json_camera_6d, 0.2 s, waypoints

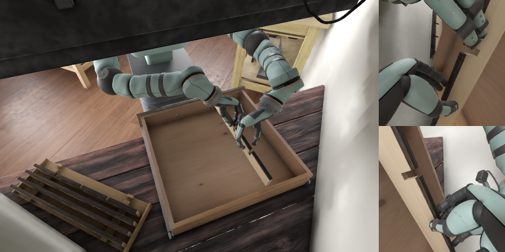R 145 -11 677, 26 86 43, 92 -35 15, 4, tips 14 31 104, 19 47 105, 4 48 104. L 179 53 616, 4 93 37, 96 -14 24, 29, tips 13 -19 104, 18 -59 105, 4 -61 105. Base. Camera 1452, -3 -65 -76
{"right": {"position": [0.145, -0.011, 0.677], "rotation": [-0.280, -0.362, 0.889, 0.923, -0.354, 0.147], "gripper": 0.004, "thumb": [0.014, 0.031, 0.104], "index": [0.019, 0.047, 0.105], "middle": [0.004, 0.048, 0.104]}, "left": {"position": [0.179, 0.053, 0.616], "rotation": [-0.280, -0.348, 0.895, 0.959, -0.143, 0.244], "gripper": 0.029, "thumb": [0.013, -0.019, 0.104], "index": [0.018, -0.059, 0.105], "middle": [0.004, -0.061, 0.105]}, "base": [0.000, 0.000, 0.000]}

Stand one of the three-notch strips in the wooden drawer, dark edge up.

{"right": {"position": [0.145, -0.012, 0.676], "rotation": [-0.280, -0.361, 0.890, 0.923, -0.355, 0.147], "gripper": 0.000, "thumb": [0.016, 0.050, 0.096], "index": [0.017, 0.036, 0.100], "middle": [0.004, 0.042, 0.102]}, "left": {"position": [0.179, 0.057, 0.622], "rotation": [-0.289, -0.365, 0.885, 0.956, -0.152, 0.250], "gripper": 0.018, "thumb": [0.013, -0.024, 0.104], "index": [0.018, -0.052, 0.105], "middle": [0.004, -0.055, 0.105]}, "base": [0.000, -0.001, 0.000]}
